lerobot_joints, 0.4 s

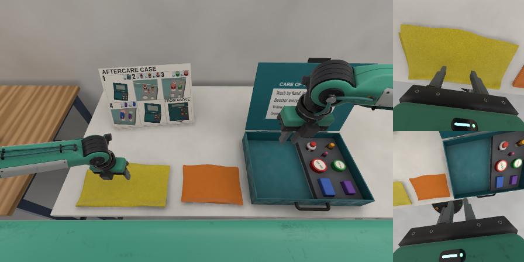R joints 111 62 -118 133 -90 76 -112, 420 -270 332, 1 0 -100, 1 -100 0, 24. L joints 59 63 -99 119 57 -66 62, 403 302 92, 1 -1 -100, -4 -100 1, 60. Torso joints 806. Base. Head 0 54. Camera 127 0 787, 58 0 -82, 0 -100 0
{"right_j1.pos": 110.6, "right_j2.pos": 62.2, "right_j3.pos": -118.3, "right_j4.pos": 132.8, "right_j5.pos": -90.5, "right_j6.pos": 76.3, "right_j7.pos": -111.9, "right_grip.pos": 22, "left_j1.pos": 59.1, "left_j2.pos": 63.0, "left_j3.pos": -99.5, "left_j4.pos": 119.1, "left_j5.pos": 57.1, "left_j6.pos": -65.7, "left_j7.pos": 62.2, "left_grip.pos": 55, "t1.pos": 806.0, "forward.pos": 0.0, "left.pos": 0.0, "turn_left.pos": 0.0, "pan.pos": -0.1, "tilt.pos": 54.5}

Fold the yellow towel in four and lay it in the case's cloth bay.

{"right_j1.pos": 110.5, "right_j2.pos": 62.2, "right_j3.pos": -118.3, "right_j4.pos": 133.0, "right_j5.pos": -90.6, "right_j6.pos": 76.3, "right_j7.pos": -111.8, "right_grip.pos": 22, "left_j1.pos": 58.6, "left_j2.pos": 62.7, "left_j3.pos": -99.5, "left_j4.pos": 118.7, "left_j5.pos": 56.7, "left_j6.pos": -65.3, "left_j7.pos": 62.5, "left_grip.pos": 55, "t1.pos": 805.9, "forward.pos": 0.0, "left.pos": 0.1, "turn_left.pos": 0.0, "pan.pos": -0.1, "tilt.pos": 54.5}
